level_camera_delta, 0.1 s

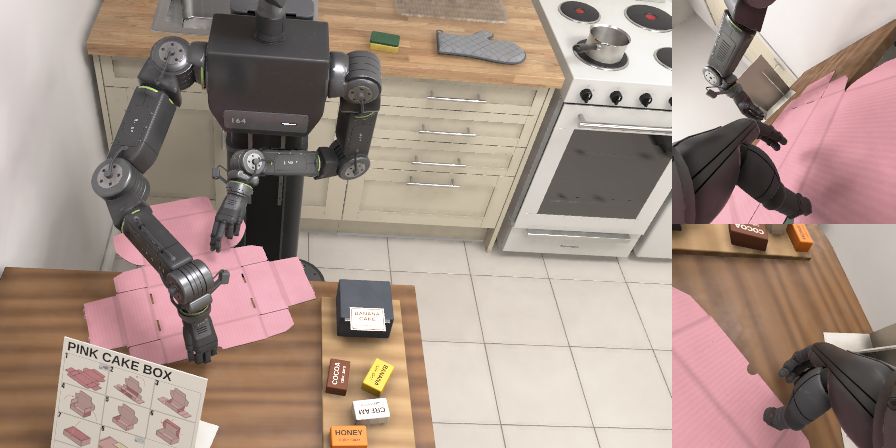R -158 1264 848, -24 88 40, 45 47 -76, 42, tips 12 12 104, 18 66 105, 3 66 105, -10 68 102, -23 69 92. L -150 1291 1160, -8 94 -33, 24 34 91, 69, tips 12 2 104, 20 -80 106, 5 -80 105, -8 -34 56, -18 -32 50. Base. Camera 2148, 7 72 69, 99 -10 0

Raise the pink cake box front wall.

R501510499500500500499t500500500i500500500m500500500r500500500l500500500 L502506498i500500500m500500500r500500500l500500500 B500500500
